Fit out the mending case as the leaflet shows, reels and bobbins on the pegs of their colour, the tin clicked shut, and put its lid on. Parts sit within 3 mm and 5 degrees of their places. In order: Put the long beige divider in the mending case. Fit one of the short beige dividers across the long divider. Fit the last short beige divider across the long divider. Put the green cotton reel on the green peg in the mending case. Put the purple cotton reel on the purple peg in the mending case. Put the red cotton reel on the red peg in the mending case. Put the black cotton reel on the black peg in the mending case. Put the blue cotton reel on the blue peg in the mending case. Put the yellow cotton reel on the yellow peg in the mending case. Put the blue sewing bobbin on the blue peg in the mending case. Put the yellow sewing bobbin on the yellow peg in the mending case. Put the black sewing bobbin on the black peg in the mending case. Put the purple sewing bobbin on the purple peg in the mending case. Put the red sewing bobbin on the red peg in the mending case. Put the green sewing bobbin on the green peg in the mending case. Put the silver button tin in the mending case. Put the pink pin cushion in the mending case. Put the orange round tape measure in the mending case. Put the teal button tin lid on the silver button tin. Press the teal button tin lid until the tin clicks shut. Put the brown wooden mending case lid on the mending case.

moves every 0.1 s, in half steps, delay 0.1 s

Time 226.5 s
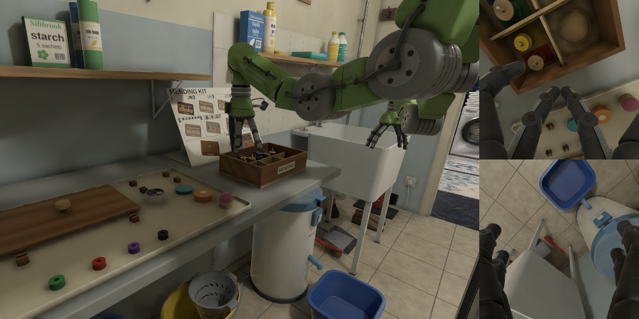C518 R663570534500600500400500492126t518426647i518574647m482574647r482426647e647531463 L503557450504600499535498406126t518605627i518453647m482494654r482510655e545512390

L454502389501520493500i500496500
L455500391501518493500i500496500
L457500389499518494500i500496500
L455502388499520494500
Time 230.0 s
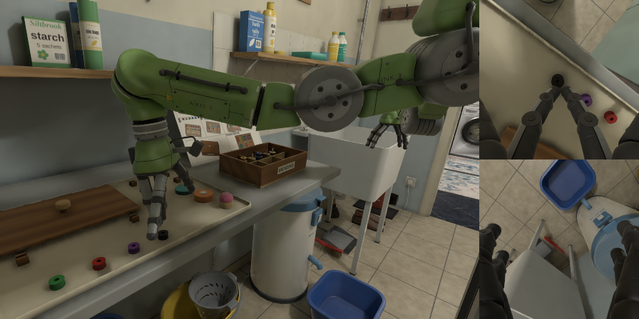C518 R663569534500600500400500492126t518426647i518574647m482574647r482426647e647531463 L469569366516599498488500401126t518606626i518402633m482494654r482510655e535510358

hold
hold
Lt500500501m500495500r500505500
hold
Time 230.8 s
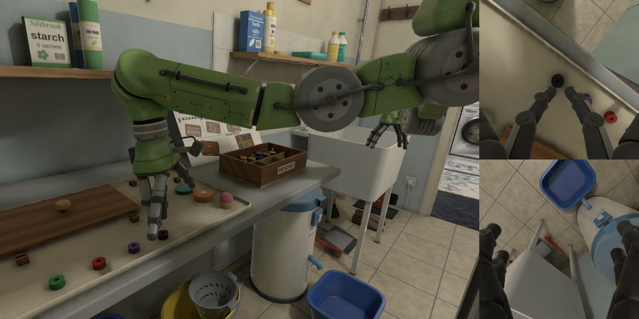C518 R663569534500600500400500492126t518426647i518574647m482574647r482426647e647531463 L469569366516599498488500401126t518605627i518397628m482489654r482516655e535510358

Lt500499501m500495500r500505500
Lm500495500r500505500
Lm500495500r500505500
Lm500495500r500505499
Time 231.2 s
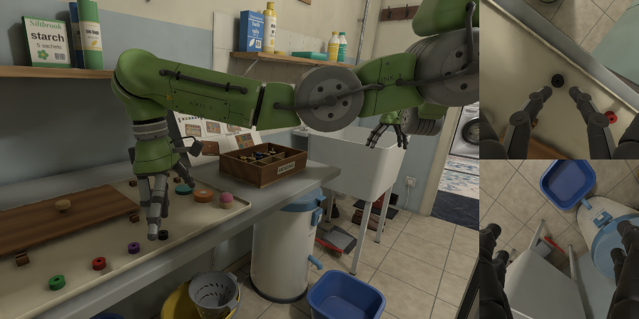C518 R663569534500600500400500492126t518426647i518574647m482574647r482426647e647531463 L469569366516599498488500401126t518604628i518397628m482483654r482522655e535510358

Lm500494500r500505499
Lm500493500r500505499
L501502498t500499501m500499500r500501500
L501518498498500499500m500499500r500502500
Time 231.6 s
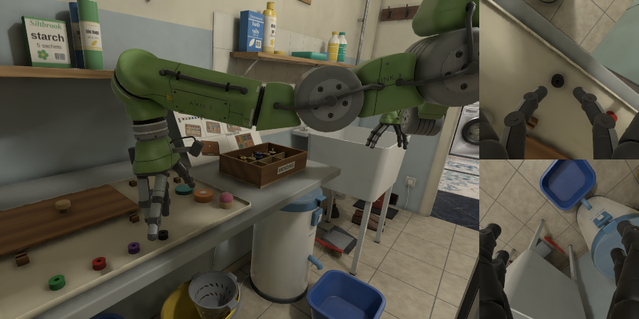C518 R663569534500600500400500492126t518426647i518574647m482574647r482426647e647531463 L469569366516599498488500401126t518604628i518397628m482476654r482527654e535510358

L503536500m500498500r500502500
L503542500498500499500m500498500r500501500
L503536500t500501499r500502500
L503520500m500498500
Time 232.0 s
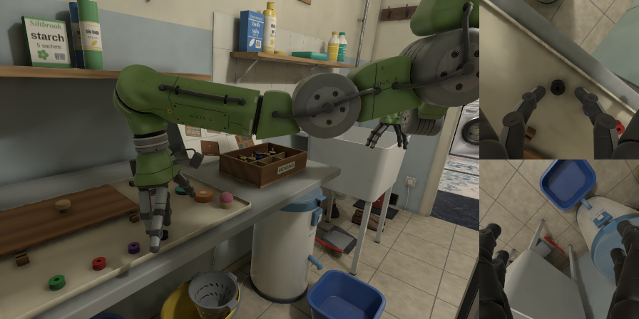C518 R663569534500600500400500492126t518426647i518574647m482574647r482426647e647531463 L470576367518598497488499401126t518603629i518397628m482475654r482529654e535513358

hold
Lm500498500r500502500
Lm500498500
Lm500499500r500501500
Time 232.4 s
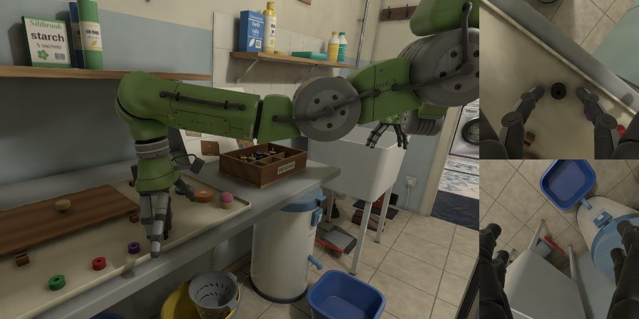C518 R663569534500600500400500492126t518426647i518574647m482574647r482426647e647531463 L470577367517598497488499401126t518604628i518397628m482473654r482531654e535514358

Lm500502500r500498500
L498500499
hold
Lm500502500r500498500
Lm500502500r500498500
Lm500502500r500498500
Lm500502500r500498500
Lm500502500r500498500
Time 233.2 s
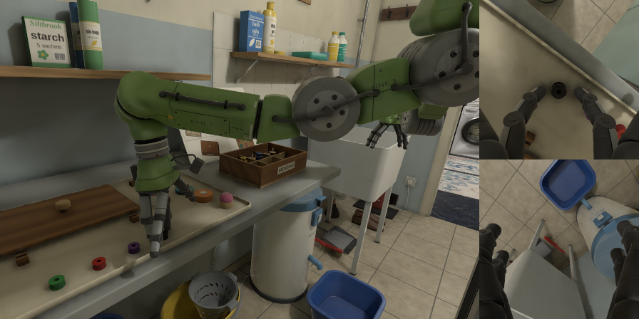C518 R663569534500600500400500492126t518426647i518574647m482574647r482426647e647531463 L470577367517598497488499401126t518604628i518397628m482477654r482527654e535514358

Lm500502500r500498500
Lm500502500r500498500
Lm500502500r500498500
Lm500502500r500498500
Lt500499501m500502500r500498500
Lm500502500r500498500
Lm500502500r500498500
Lm500502500r500498500
Lm500502500r500498500
Lm500502500r500498500
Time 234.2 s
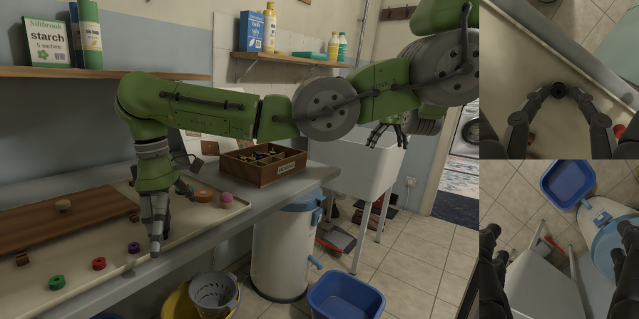C518 R663569534500600500400500492126t518426647i518574647m482574647r482426647e647531463 L470577367517598497488499401126t518603629i518397628m482482654r482522654e535514358

Lm500502500r500498500
Lm500502500r500498500
Lm500502500r500498500
Lm500502500r500498500
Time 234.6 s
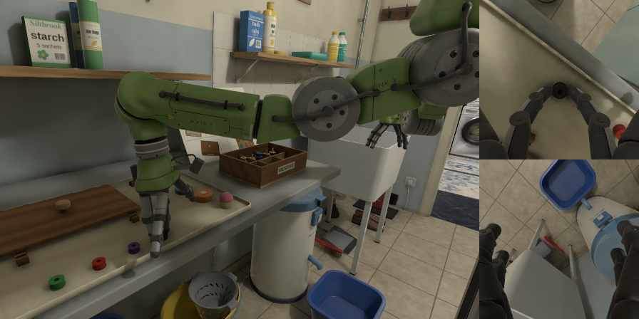C518 R663569534500600500400500492126t518426647i518574647m482574647r482426647e647531463 L470577367517598497488499401126t518603629i518397628m482484654r482520654e535514358

Lr500498500
Lm500502499
hold
hold
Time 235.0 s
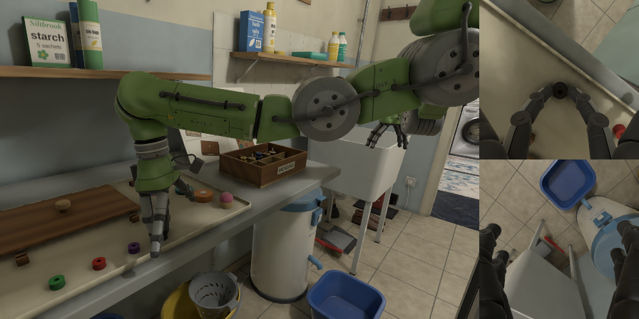C518 R663569534500600500400500492126t518426647i518574647m482574647r482426647e647531463 L470577367517598497488499401126t518603629i518397628m482485654r482519654e535514358

Lm500501500
hold
hold
L501480498
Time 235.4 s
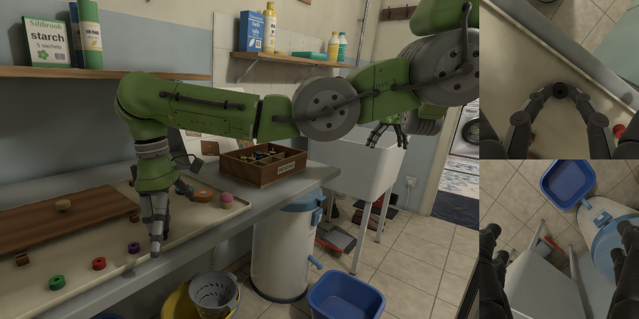C518 R663569534500600500400500492126t518426647i518574647m482574647r482426647e647531463 L470577367517598497488499401126t518603629i518397628m482484654r482519655e535514358

L501456498
L503428503
L508412512498498499500
L522418539498494499500
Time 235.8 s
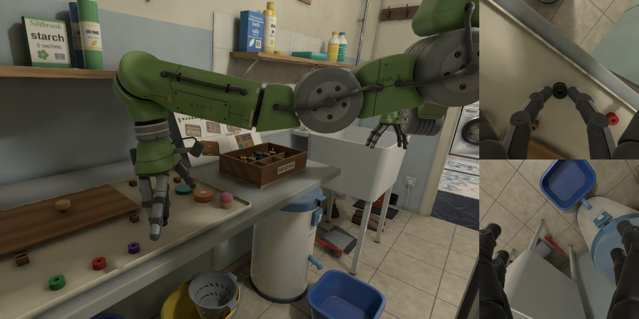C518 R663569534500600500400500492126t518426647i518574647m482574647r482426647e647531463 L470567367517599497488499401126t518603629i518397628m482484654r482519654e536511358

Re500502500 L538440567498490499500e520464519
L548470586501488498500e528478523
L552488597501488498500e527494524
L554498599501486498500e522506526
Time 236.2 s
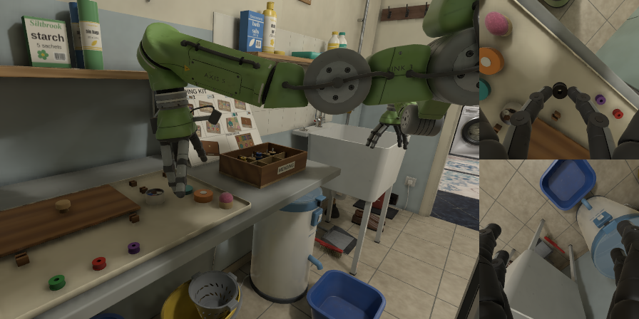C518 R663569534500600500400500492126t518426647i518574647m482574647r482426647e647531463 L477556382517599498495498400126t518603629i518397628m482485654r482519654e540504362

L554500599501486498500e520506527
L554502599501486498500e517502527
L554500599501486498500
L554500599501486498500
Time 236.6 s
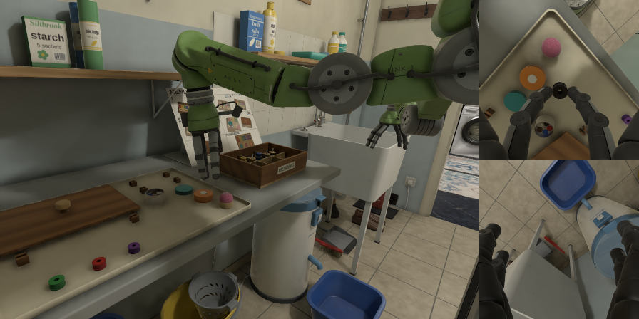C518 R663569534500600500400500492126t518426647i518574647m482574647r482426647e647531463 L488556403517599498504498400126t518603629i518397628m482484654r482519654e544505367

L554500599503486500500
L554500599503486500500
L554500599503484500500
L552498597503484500500
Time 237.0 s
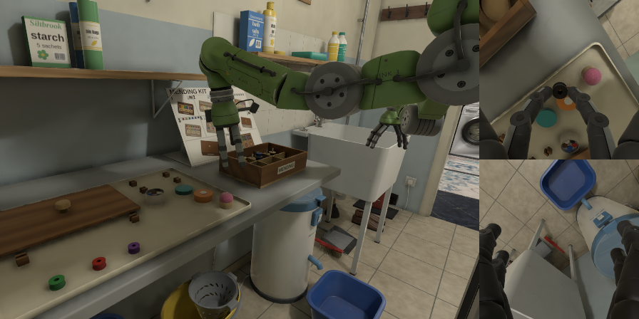C518 R663570534500600500400500492126t518426647i518574647m482574647r482426647e647531463 L499557424517598500514498401126t518603629i518397628m482484654r482519654e546508374

L552498597503486500500
L554498599503486500500e501504550
L552500600503486500500
L554500599503486500500
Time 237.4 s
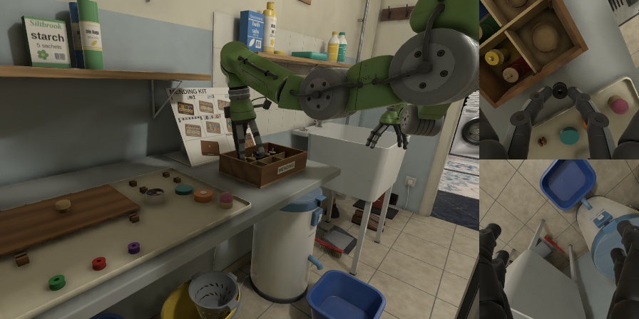C518 R663570534500600500400500492126t518426647i518574647m482574647r482426647e647531463 L509557445517599502525498403126t518603629i518397628m482484654r482519654e546510383

L552498597503486500500
L552496597503486500500
L551498599503486500500
L551498599502486501500
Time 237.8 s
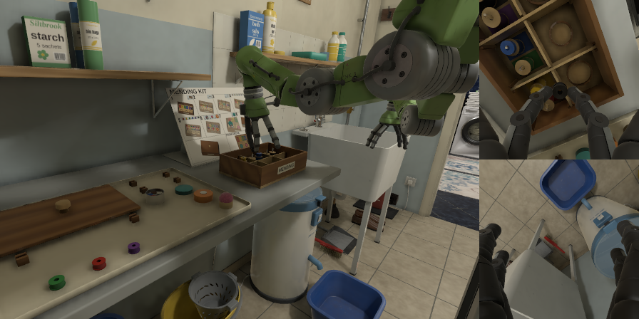C518 R663570534500600500400500492126t518426647i518574647m482574647r482426647e647531463 L520557466517598504534498406126t518603629i518397628m482484654r482519654e547510396

L552498597503486503500
L552498597504486501500
L552498597504486501500
L550498596503486500500
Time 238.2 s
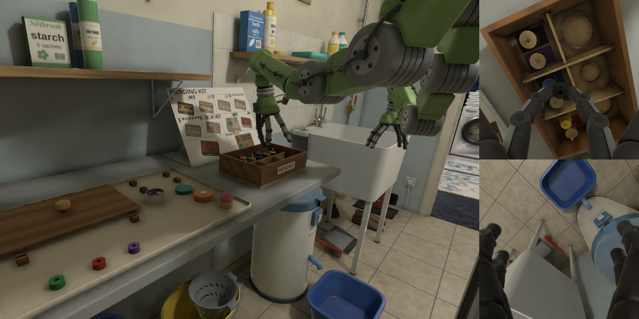C518 R663570534500600500400500492126t518426647i518574647m482574647r482426647e647531463 L531557487516599505543498410126t518603629i518397628m482484654r482519654e548506410

L547502588503486500500
L531516559504490501500
L516528528
L503524505
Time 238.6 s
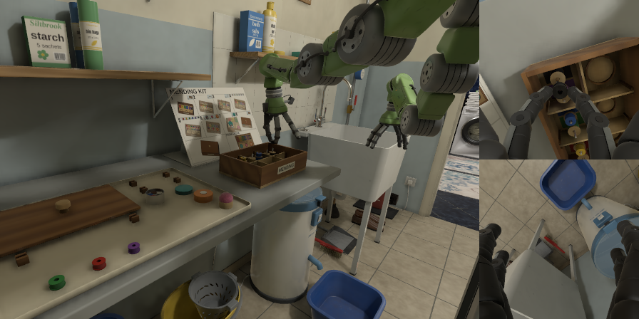C518 R663570534500600500400500492126t518426647i518574647m482574647r482426647e647531463 L539559503515599506550498413126t518603629i518397628m482484654r482519654e551495424

hold
hold
hold
hold
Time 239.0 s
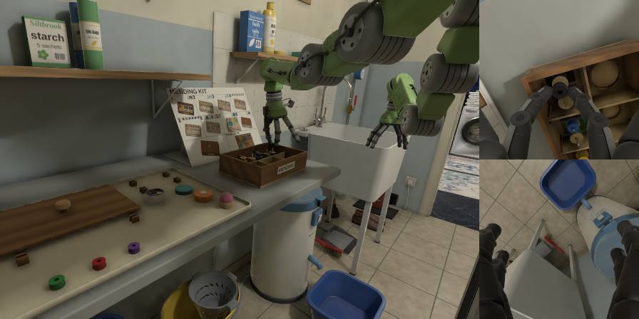C518 R663569534500600500400500492126t518426647i518574647m482574647r482426647e647532463 L539561503515599508550499414126t518603629i518397628m482484654r482519654e551495424

hold
L499502494
L501506493
hold
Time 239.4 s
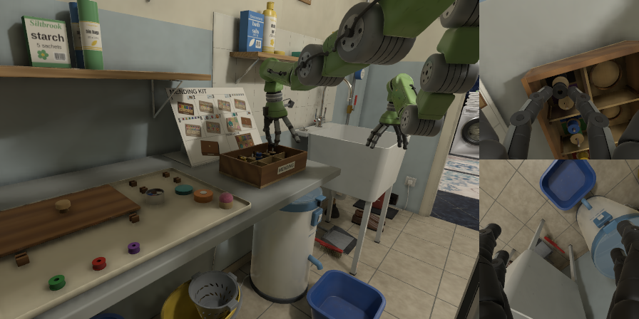C518 R663570534500600500400500492126t518426647i518574647m482574647r482426647e647531463 L539562503515599508550499413126t518603629i518397628m482484654r482519654e551496424

L499500494
L498502496
L501508496
L501512496
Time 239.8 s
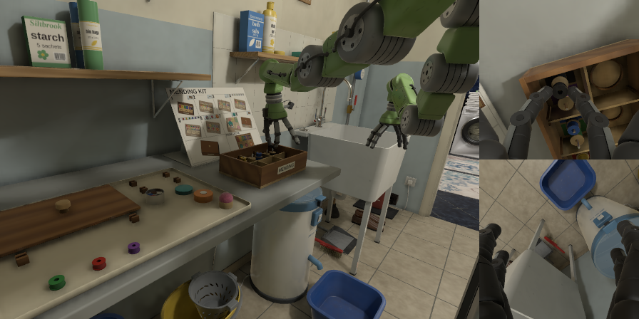C518 R663570534500600500400500492126t518426647i518574647m482574647r482426647e647531463 L539563503515599508550499413126t518603629i518397628m482484654r482519654e551496424

L501514496
L500514497
L501514496
hold
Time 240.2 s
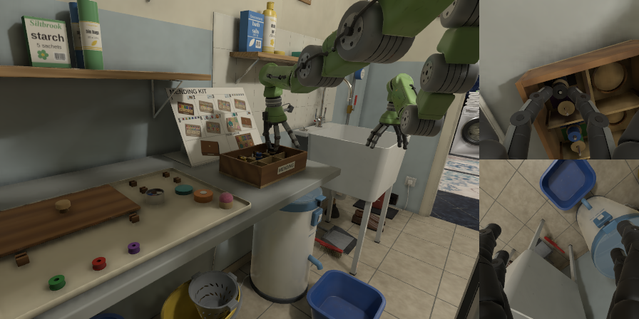C518 R663570534500600500400500492126t518426647i518574647m482574647r482426647e647531463 L539567503515599508550499414126t518603629i518397628m482485654r482519654e551496424

hold
hold
hold
hold
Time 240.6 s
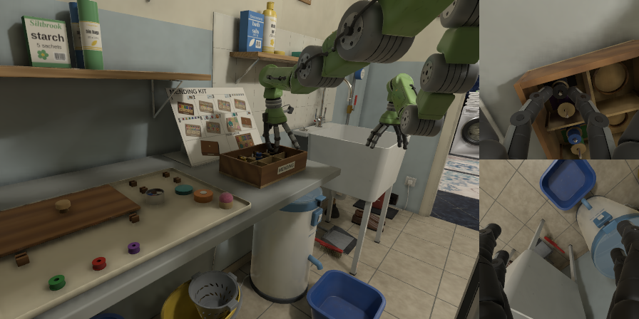C518 R663570534500600500400500492126t518426647i518574647m482574647r482426647e647531463 L539567503515599508550499414126t518603629i518397628m482485654r482519654e551496424

hold
hold
L501496493
hold
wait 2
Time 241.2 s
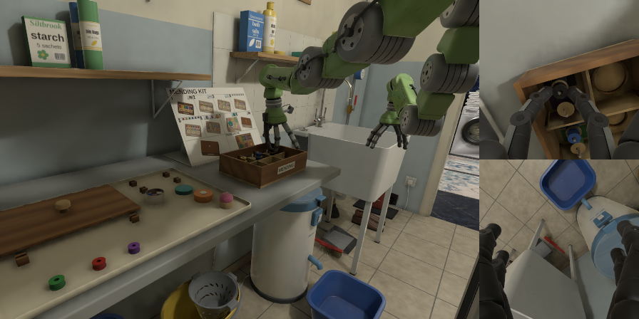C518 R663570534500600500400500492126t518426647i518574647m482574647r482426647e647531463 L539567503515599508550499414126t518603629i518397628m482484654r482519654e551497424

Lm500498500r500502500
Lm500499500r500501500
hold
Lm500499500r500501500
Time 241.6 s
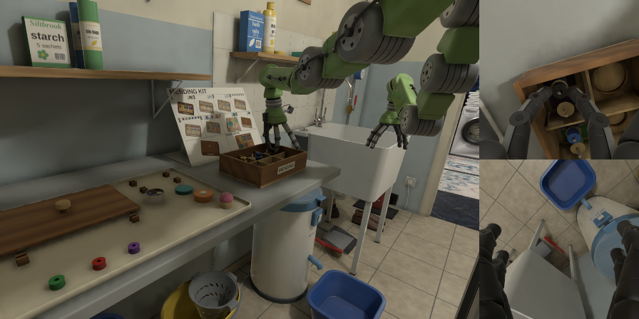C518 R663570534500600500400500492126t518426647i518574647m482574647r482426647e647531463 L539567503515599508550499414126t518603629i518397628m482483654r482520654e551497424

hold
hold
L500498497m500499500r500501500
hold
hold
Lm500499500r500501500
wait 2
L501478496m500499500r500501500
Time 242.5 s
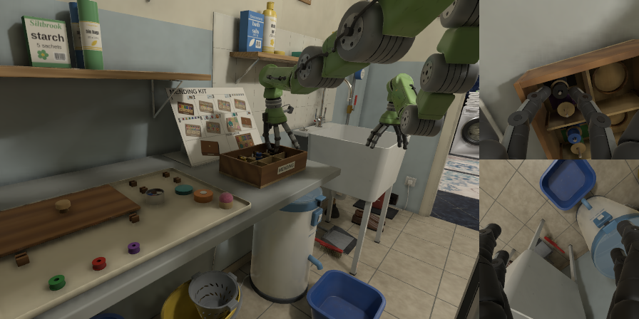C518 R663570534500600500400500492126t518426647i518574647m482574647r482426647e647531463 L539567503515599508550499414126t518603629i518397628m482482654r482521655e551497424

L498458490
L482450465500504500500
L466458431500508500500m500499500r500501500
L453474407499512502500
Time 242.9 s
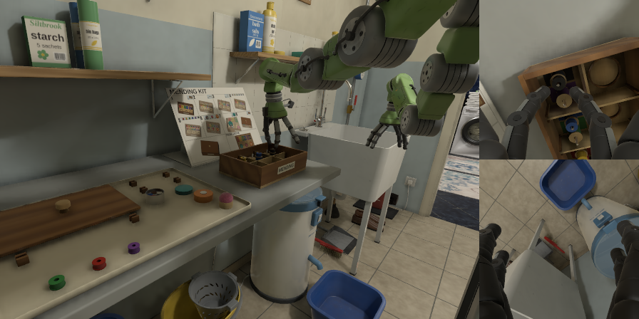C518 R663570534500600500400500492126t518426647i518574647m482574647r482426647e647531463 L538561501515599508549499413126t518603629i518397628m482481654r482522655e551499421

L446490396499512502500
L443498393497514500500m500499500r500501500
L443500393497514500500
L443500393497514503500
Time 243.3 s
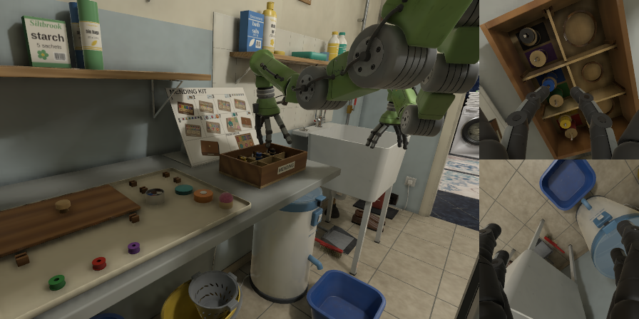C518 R663569534500600500400500492126t518426647i518574647m482574647r482426647e647531463 L527557481515599507542501409126t518603629i518397628m482480654r482523655e549509406

L443502393497514503500m500499500r500501500
Re499502502 L443502393496514502500e493502440
L443502393496514502500
L443500393496514502500m500499500r500501500
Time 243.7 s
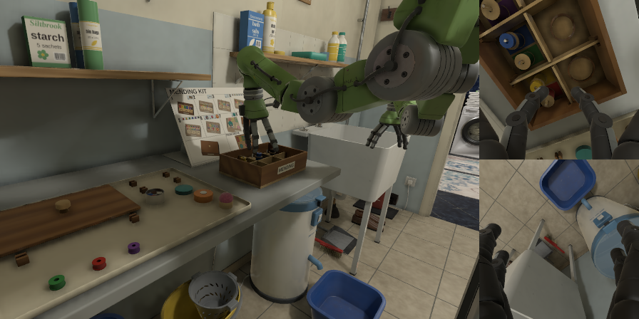C518 R663570534500600500400500492126t518426647i518574647m482574647r482426647e647532463 L516557459514599506533501406126t518603629i518397628m482479654r482524655e547514392

L443500393499514502500
L443500393499514502500
L443502393496514502500m500499500r500501500
L443502393496514502500
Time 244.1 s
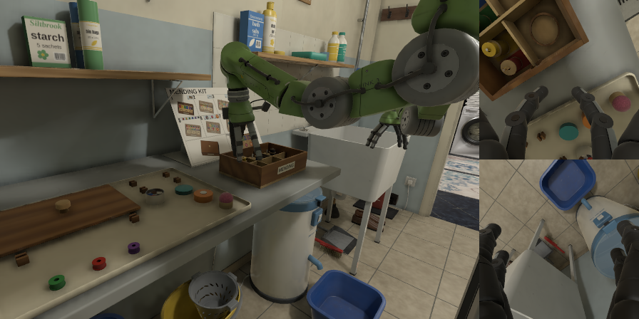C518 R663570534500600500400500492126t518426647i518574647m482574647r482426647e647532463 L504557438513599505524502403126t518603629i518397628m482478654r482525655e547514380

L441502392497514503500
L441500392499514502500t500501499m500499500r500501500
L443500393499514502500
L443502393497514503500e491482470
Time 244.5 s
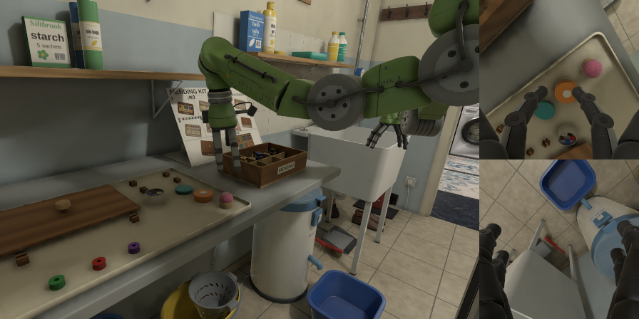C518 R663570534500600500400500492126t518426647i518574647m482574647r482426647e647532463 L493557417512599503514501401126t518603629i518397628m482478654r482526655e547512371

L444502392497514503500m500499500r500501500
L441500392497514503500t500499501
L443502393497514503500
L443500393497514503500m500499500r500501500
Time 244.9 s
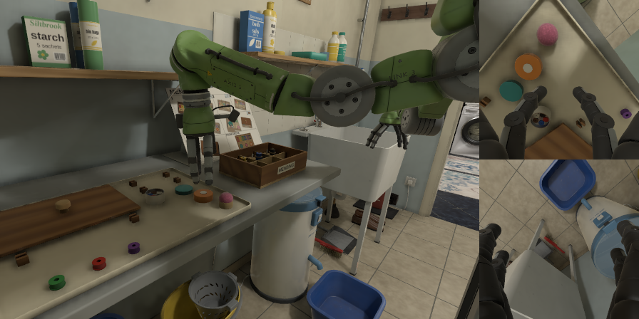C518 R663570534500600500400500492126t518426647i518574647m482574647r482426647e647531463 L481558395511599502504501400126t518604628i518397628m482477654r482527655e545509365

L443500393497514503500
L443502393497514503500t500501499
L444508395499514502500m500499500r500501500
L448526403499510502500
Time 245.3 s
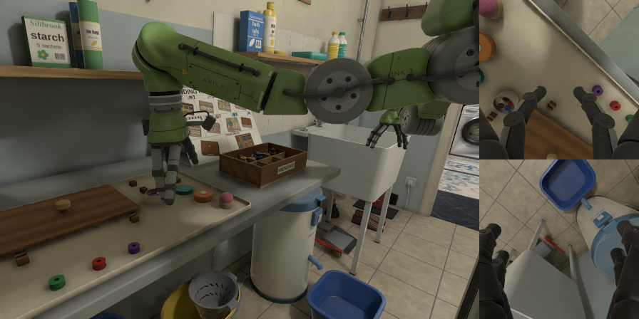C518 R663570534500600500400500492126t518426647i518574647m482574647r482426647e647531463 L470558374509600500494501400126t518603629i518397628m482476654r482527655e539507360

L455544413497508503500
L468550438m500499500r500501500
L482542462
L493526484
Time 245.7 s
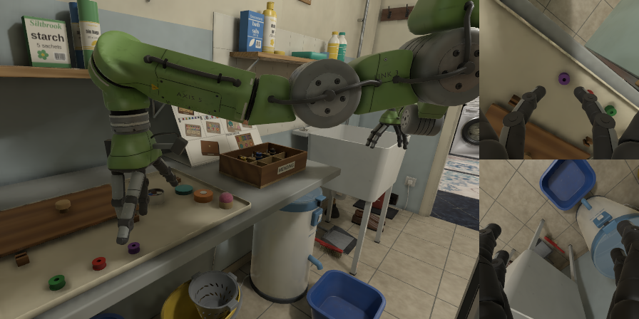C518 R663569534500600500400500492126t518426647i518574647m482574647r482426647e647531463 L461565356509600499488500401126t518604628i518397628m482475654r482528655e532508355

L499510494m500499500r500501500
hold
hold
Lm500499500
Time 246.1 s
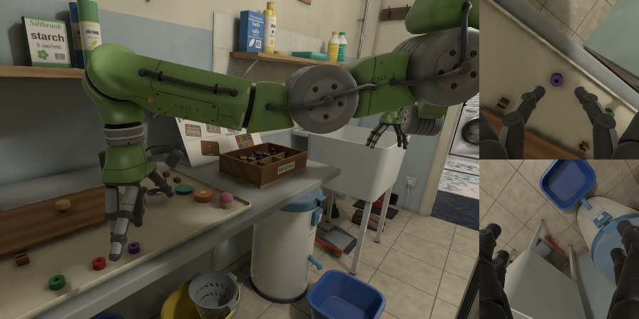C518 R663569534500600500400500492126t518426647i518574647m482574647r482426647e647531463 L460569354508600499488500401126t518604628i518397628m482474654r482529655e531510354

Lr500501500
L500500500
L500502500m500499500
hold
Lr500501500
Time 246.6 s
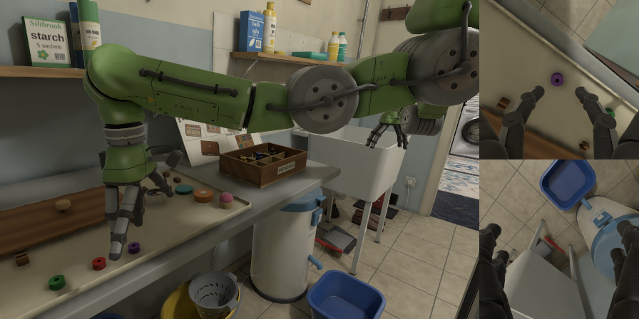C518 R663569534500600500400500492126t518426647i518574647m482574647r482426647e647531463 L459569355508600499488500401126t518604628i518397628m482473654r482530655e531510354

Lm500499500
hold
L503508500
L502526501m500499500r500501500
L502540501501502498500
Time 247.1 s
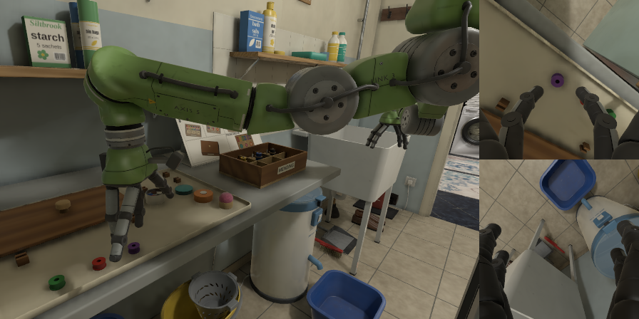C518 R663569534500600500400500492126t518426647i518574647m482574647r482426647e647531463 L460570355508600499488500401126t518604628i518397628m482472654r482531655e531510354

L500540500
L503528500500500500500m500499500
L501512498r500501500
hold
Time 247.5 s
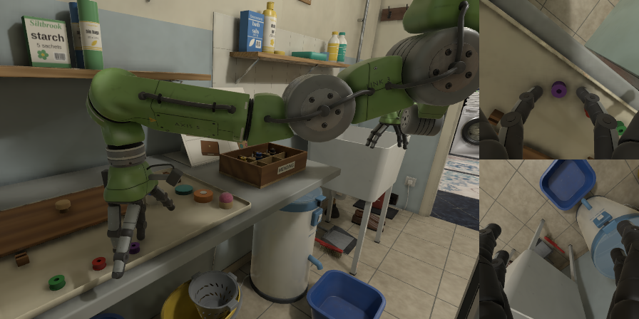C518 R663569534500600500400500492126t518426647i518574647m482574647r482426647e647531463 L460577355509600499487500401126t518604628i518397628m482471654r482531655e531513354

L501498498
Lm500499500
Lr500501500
hold
Lm500502500r500498500
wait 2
Lm500502500r500498500
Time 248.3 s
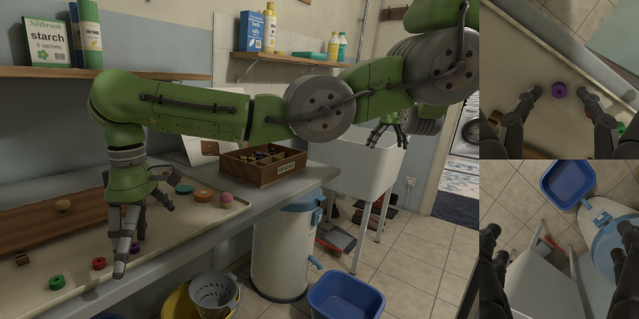C518 R663569534500600500400500492126t518426647i518574647m482574647r482426647e647531463 L460577355509600499487500401126t518604628i518397628m482472654r482531655e531513354

Lm500502500r500498500
Lm500502500r500498500
Lm500502500r500498500
Lm500502500r500498500
Lm500502500r500498500
Lm500502500r500498500
Lm500502500r500498500
Lm500502500r500498500
Lm500502500r500498500
Lm500502500r500498500
Lm500502500r500498500
Lm500502500r500498500
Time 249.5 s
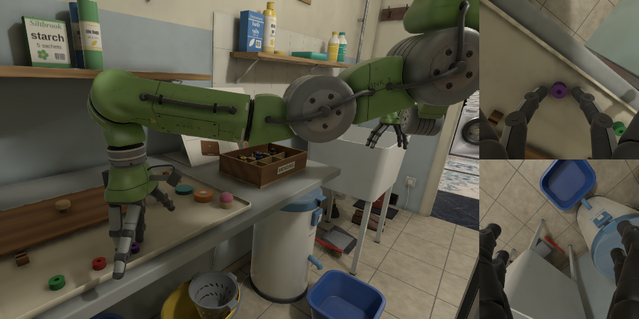C518 R663569534500600500400500492126t518426647i518574647m482574647r482426647e647531463 L460577355509600499487500401126t518604628i518397628m482479654r482524655e531513354

Lm500502500r500498500
Lt500499501m500502500r500498500
Lm500502500r500498500
Lm500502500r500498500
Lm500502500r500498500
Lm500502500r500498500
Lt500501499m500502500r500498500
Lm500502500r500498500
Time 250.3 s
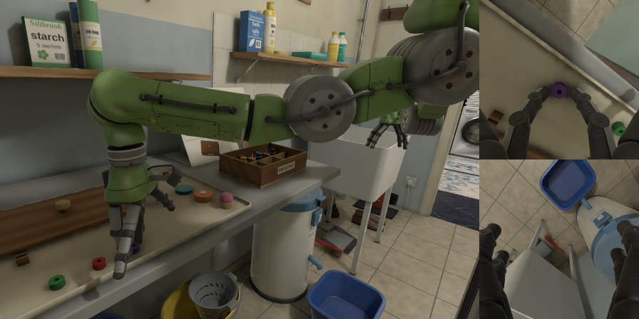C518 R663569534500600500400500492126t518426647i518574647m482574647r482426647e647531463 L460577355509600499487500401126t518603629i518397628m482483654r482520655e531513354

Lm500502500r500498500
Lt500499501m500502500r500498500
Lt500499501
Lr500498500
Lm500502499
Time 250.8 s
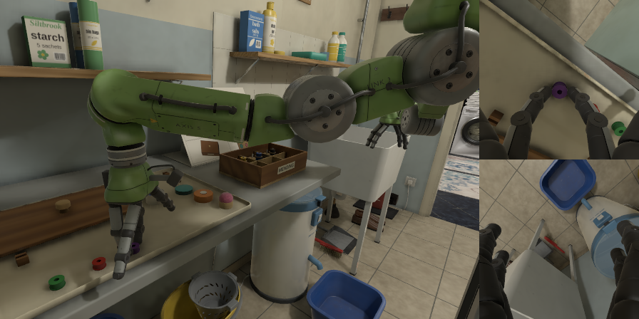C518 R663569534500600500400500492126t518426647i518574647m482574647r482426647e647531463 L460577355509600499487500401126t518603629i518397628m482484655r482518655e531513354

hold
Re500502500 L501496498e499490502
L501480498m500501500
L501458498
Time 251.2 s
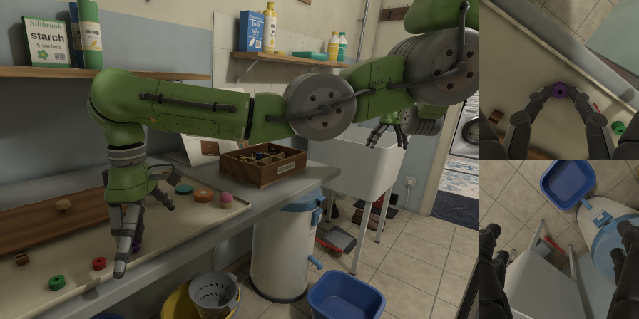C518 R663569534500600500400500492126t518426647i518574647m482574647r482426647e647531463 L460577355509600499487500401126t518603629i518397628m482484654r482518655e531513354

L505428504
L510408513500498500500
L524418543500496500500
L541444573500492497500
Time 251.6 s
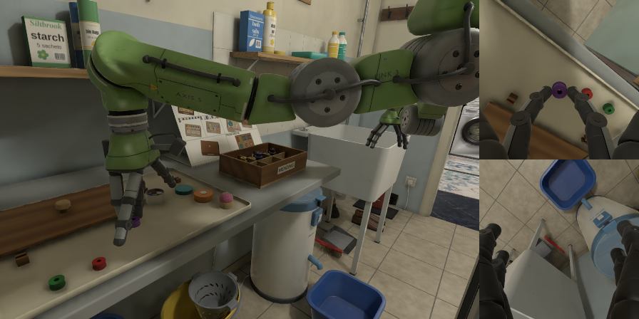C518 R663569534500600500400500492126t518426647i518574647m482574647r482426647e647531463 L461562358508600499488500401126t518603629i518397628m482484654r482518655e532508355

L553474593500490497500
L557490601501490498500
L557500604501490498500
L557500601501488498500
